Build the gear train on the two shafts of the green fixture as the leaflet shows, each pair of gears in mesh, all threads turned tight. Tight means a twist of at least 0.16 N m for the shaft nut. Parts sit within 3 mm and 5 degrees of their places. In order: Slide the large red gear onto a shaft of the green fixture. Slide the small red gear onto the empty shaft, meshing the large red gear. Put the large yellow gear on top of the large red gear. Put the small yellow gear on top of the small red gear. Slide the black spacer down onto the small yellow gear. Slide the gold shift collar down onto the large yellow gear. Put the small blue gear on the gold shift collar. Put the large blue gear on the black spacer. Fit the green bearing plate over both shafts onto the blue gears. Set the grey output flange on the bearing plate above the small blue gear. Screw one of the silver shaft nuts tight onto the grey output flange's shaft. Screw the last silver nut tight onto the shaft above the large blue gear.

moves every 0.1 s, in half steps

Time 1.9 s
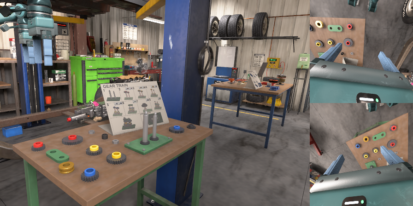C513 R410515418500600499437500577110e372483358 L354520499500600500436500577110e282479519

hold
hold
B500498500
B500496500
B500494500
B500492500
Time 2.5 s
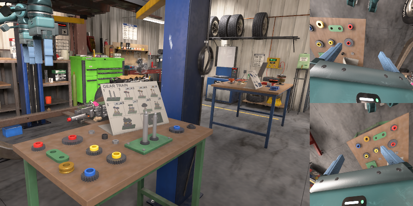C513 R411515417500600499437501577110e373483356 L355520498500600500436500577110e283479518

B501491500
B501489500
B501487500
B500485500
B501483500
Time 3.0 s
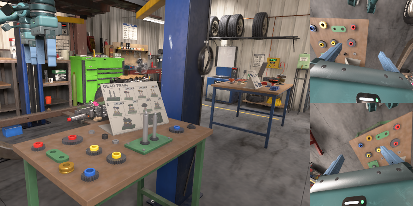C513 R416515412500600499437501577110e377483352 L359520493500600500436500577110e288479513

B501482500
B501480500
B501479500
B501477500
B501475500
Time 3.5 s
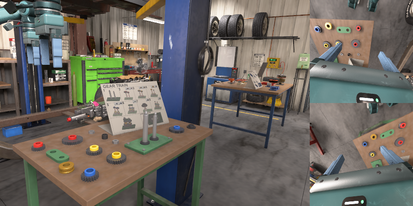C513 R424515403500600499437501577110e385483343 L367520484500600500436500577110e295479505

B501474500
B501472500
B501471500
B501469500
B502469499
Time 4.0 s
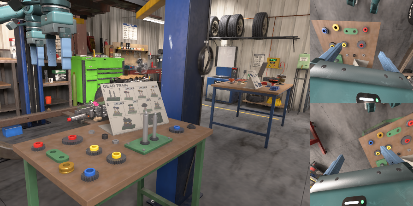C513 R434515391500600499437500577110e395483332 L378520472500600500436500577110e305479493

B502468499
B502466500
B501465500
B501464500
B502464500
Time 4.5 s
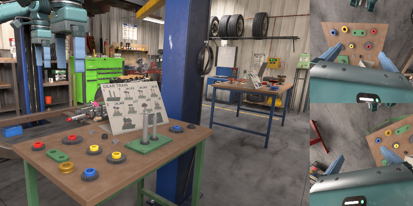C513 R447515377500600499437500577110e407483318 L391520458500600500436500577110e318479479

B502463500
B502462500
B502461500
B502461500
B501460500
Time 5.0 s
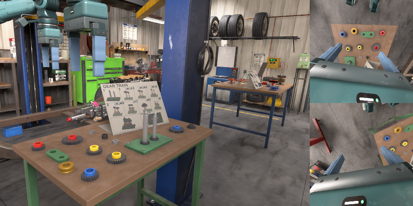C513 R461515361500600499437500577110e421483302 L405520443500600500436500577110e332479464

B501459500
B502460500
B502460500
B502459500
B502459499
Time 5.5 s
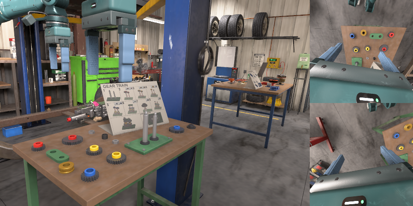C513 R476515345500600499437501577110e436483286 L420520426500600500436500577110e347479447

B502459499
B502459500
B502459500
B502460500
B502461500
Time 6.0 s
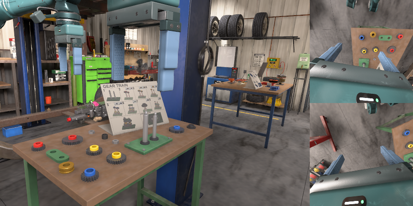C513 R491516328500600499437500577110e451483269 L435520409500600500436500577110e362479430

B502461500
B501461500
B501463500
B502463500
B502464500
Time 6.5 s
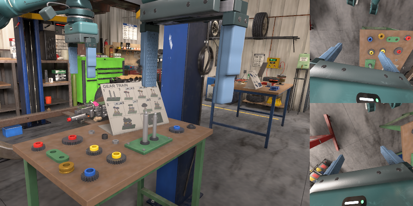C513 R504515312500600499437500577110e465483253 L448520394500600500436500577110e376479415

B502465500
B501466500
B501466500
B501467500
B502469499
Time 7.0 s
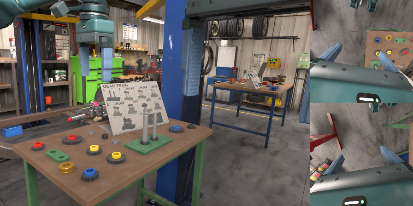C513 R517516298500600499437500577110e477483239 L461520380500600500436500577110e388479401

B502471499
B501472500
B501473500
B501474500
B501476500
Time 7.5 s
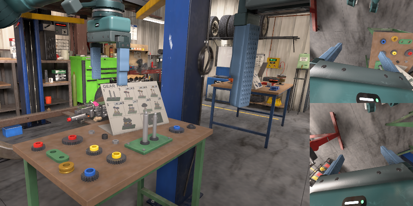C513 R526515288500600499437500578110e487483228 L470520370500600500436500577110e399479390

B501478500
B501479500
B501481500
B501483500
B501484500
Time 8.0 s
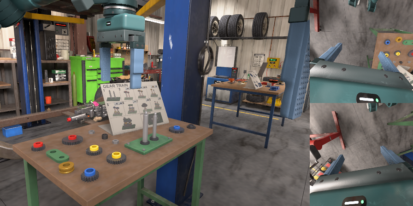C513 R534516280500600499437500578110e495483220 L478520361500600500436500577110e406479381

B501486500
B500488500
B500490500
B500491500
B501493500
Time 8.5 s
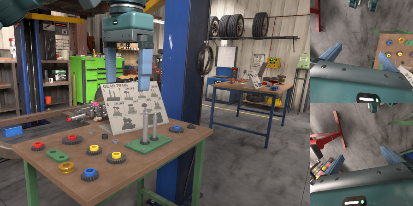C513 R538515275500600499437500578110e499483215 L482520357500600500436500577110e410479376

B501495500
hold
B500499500
B503498502
B508494507
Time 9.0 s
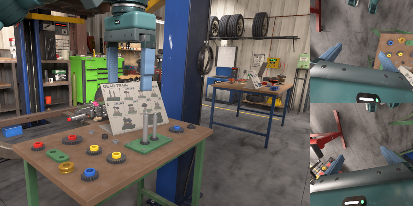C513 R539515275500600499437501577110e501483214 L483520356500600500436500577110e412479376

B513490511
B518486516
B524483520
B529480523
B533477527
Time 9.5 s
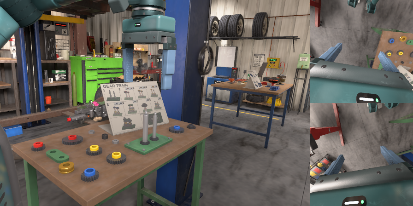C513 R555515286500600499431501572110e518483221 L493520363500600500431500572110e419479377

B537474531
B541472534
B545470536
B548467539
B549466540
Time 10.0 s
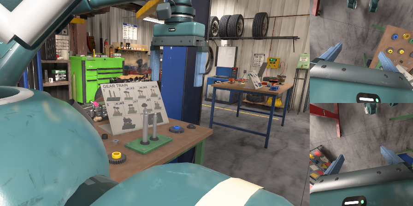C513 R579515306500600499423501564110e553483239 L508520375500600500422500563110e434479380

B551465542
B553465543
B554464544
B553464543
B553464543
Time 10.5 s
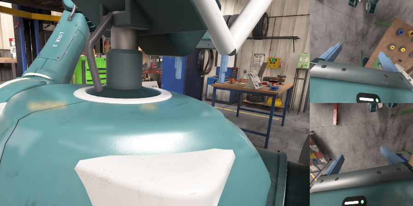C513 R610516342500600499413500549110e593483268 L528520397500600500412500548110e452479388

B552465542
B550466541
B548467540
B545469537
B542471534
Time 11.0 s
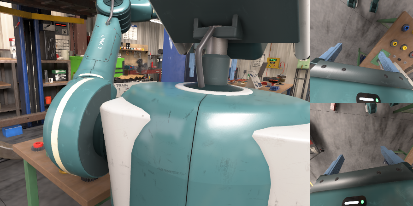C513 R629516372500600499407500536110e625483301 L540520415500600500407500536110e468479397

B539474532
B535476529
B531479525
B525482521
B520485517
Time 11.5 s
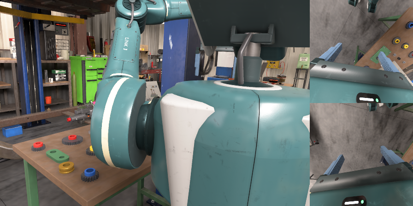C513 R641516399500600499403500526110e644483325 L547520432500600500403500525110e478479405

B515489513
B510493508
B505496504
B503498504
B505496510
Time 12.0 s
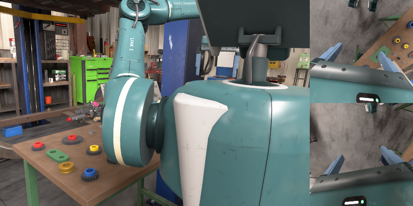C513 R643515404500600499403500523110e649483333 L549520435500600500403500523110e480479407

B510492519
B516487528
B521483536
B525480543
B529477551
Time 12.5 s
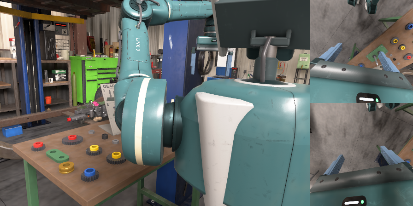C513 R642515427500600499401500510110e657483353 L545520444500600500400500510110e481479408

B533475558
B537473564
B540471569
B543468574
B544467577
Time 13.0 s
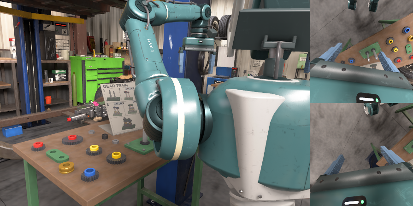C513 R634515470501600499401501484110e666483400 L535520462500600500401500484110e482479410

B546467580
B547466581
B547466581
B547466580
B546467579
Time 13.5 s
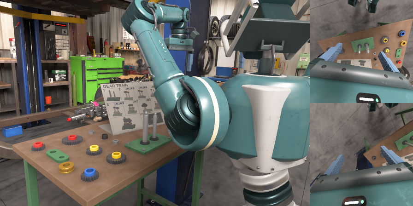C513 R609516515501600499411500455110e661483459 L518520478500600500411500455110e483479413

B545467578
B543469574
B540471569
B536473564
B533474559
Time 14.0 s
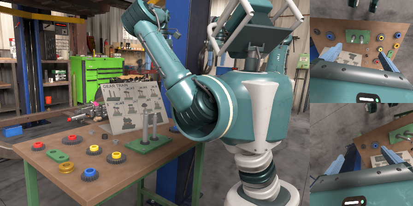C513 R577516548501600499426501433110e642483508 L499520487500600500426500433110e483479415

B529477552
B525480545
B521484537
B516488528
B511491519
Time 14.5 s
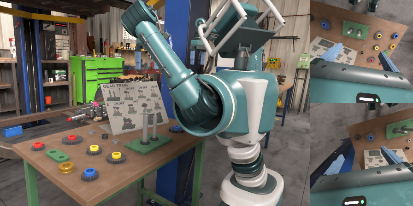C513 R557516561501600500436500423110e625483534 L488520490500600500437500423110e483479416

B506495511
hold
hold
hold
hold
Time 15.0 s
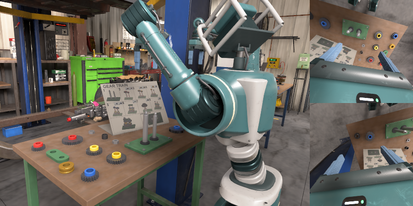C513 R556515562501600500437501422110e623483537 L487520490500600500438500422110e483479417

hold
hold
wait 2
R502502502500504500500
R507502508500508502500
R513504513502514502500
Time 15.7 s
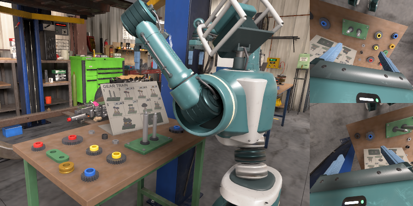C513 R556516563500600500435500424110e623484537 L487520490500600500438500422110e483479417

R519508517502522502500
R524512520502530504500
R530514524502536506500e530508494
R534518528502540506500
R538522529502546506500
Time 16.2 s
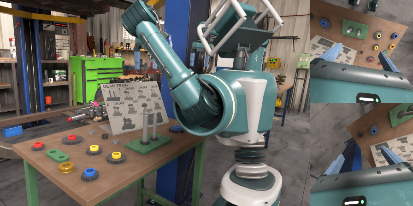C513 R563519569497600503416499446110e630486536 L487520490500600500438500422110e483479417

R540528531501550508500
R543534533501554508500e542524495
R544540533499558510500e542524493
R542544531497562510500
R540552527495564512500
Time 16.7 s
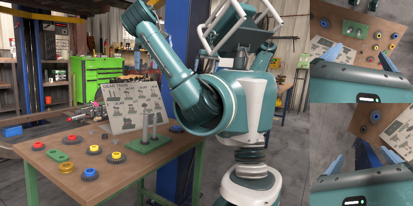C513 R575529577490599506400491497110e642494535 L487520490500600500438500422110e483479417

R534560526493564513500
R528568522491566513500
R519572515489566513500e534552504
R511576509487564513500e531558508
R498580504485564513500e525560510
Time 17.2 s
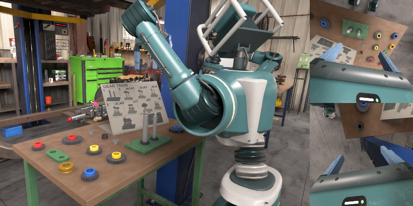C513 R582548582481598505419482556110e652508536 L487520490500600500438500422110e483479417

R488582499483562515500e519562513
R477582494483560513500e513564515
R467578490483556513500e507560516
R459574487485552513500e497554518
R455564485489546511500e493550519
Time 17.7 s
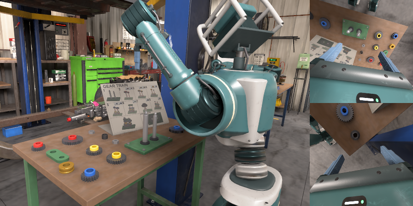C513 R575570581471596504464486592110e655524540 L487520490500600500438500422110e483479417

R453558483491542509500e491548519
R449550482493536511500e487542519
R447542482495532510500e485532519
R444536480495530510500e482526521
R444530476497526510500e478522522
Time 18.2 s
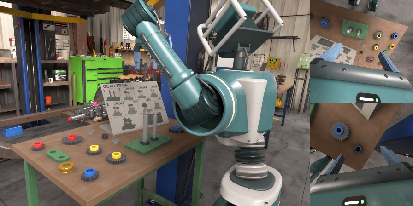C513 R563582576465593508495490599110e651535546 L487520490500600500438500422110e483479417

R444524474499522512500e477518518
R444518472499520512500
R448512472497518512500
R450508472497516512500e477510518
R454506471499514512500e477496516 Le498498500
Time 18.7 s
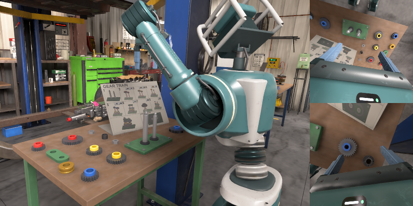C513 R546588568457589514517493598110e644539551 L487520490500600500438500422110e483479417

R458504471499514510500e477492514
R456498469499514512500e475488516 Le500502500
R460498469499512512500e477490512
R472500474499508510500e482492507
R478500480497506508500e486490507 Le498498500
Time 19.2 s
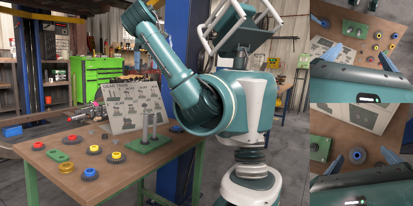C513 R537588561450585518527496596110e639537554 L487520490500600500438500422110e483479417

R481498483498506506500e486490505
R485498483498504506500e488490503
R489498485498504506500
R491498491
R494500494498502502500
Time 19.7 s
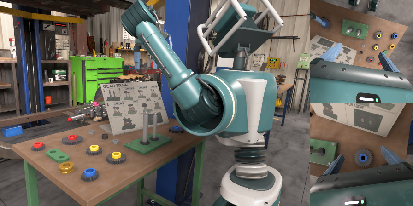C513 R533588557446582519532499595110e636535555 L487520490500600500438500422110e483479417

R496500496
hold
hold
hold
L498500502
L492502505502502502500
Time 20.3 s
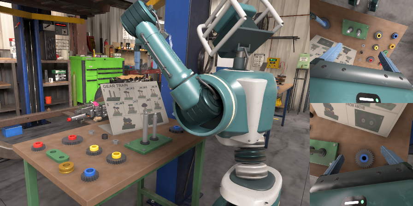C513 R532588556446582518532500595110e636535556 L487520490500600500438500422110e483479417

L485506511506504504500
L477508520510504503500
L466512527514506505500
L456514533517508509500
L449514538521510513500
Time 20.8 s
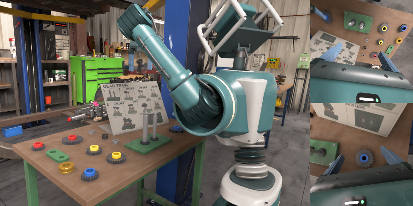C513 R532588556446582518532500595110e636535556 L480523496496599510434505425110e479482417

L439514545523512514500
L429516547525514516500e468532496
L421516550528516520500e464538495
L412514553530516526500e463538493
L406510553530518530500e463542493
